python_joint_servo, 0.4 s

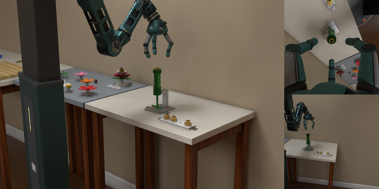R joints -13 17 121 -39 -112 -138, 451 22 278, 0 0 -100, -62 78 0, 85, tips 0 -51 153, 44 25 152, -44 25 153. Torso joints 821. Base. Camera -654 -1651 663, 50 82 -28, 85 -52 -1
arm.servo_j([-0.235, 0.295, 2.106, -0.684, -1.959, -2.416])
arm.gripper.move(0.085)
arm.move_thumb(0.000, -0.051, 0.153)
arm.move_index(0.044, 0.025, 0.152)
arm.move_middle(-0.044, 0.025, 0.153)
torso.move(0.821)
base.move(0.000, 0.000, 0.000)

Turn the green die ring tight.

finish()
